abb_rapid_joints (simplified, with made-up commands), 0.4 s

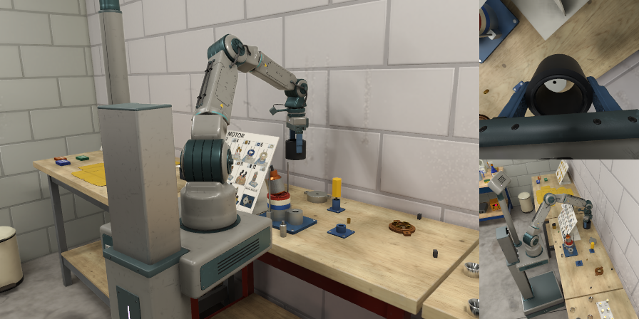R joints -31 40 -39 85 26 65 32, 627 65 210, 0 0 -100, 70 72 0, 78. Torso joints 579. Base. Camera -626 -652 500, 76 61 -22, 62 -79 -3
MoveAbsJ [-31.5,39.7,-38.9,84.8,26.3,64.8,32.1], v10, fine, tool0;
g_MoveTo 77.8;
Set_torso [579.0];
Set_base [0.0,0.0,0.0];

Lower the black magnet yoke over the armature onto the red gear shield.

MoveAbsJ [-34.4,25.8,-43.3,98.3,19.3,63.8,29.6], v300, fine, tool0;
g_MoveTo 67.4;
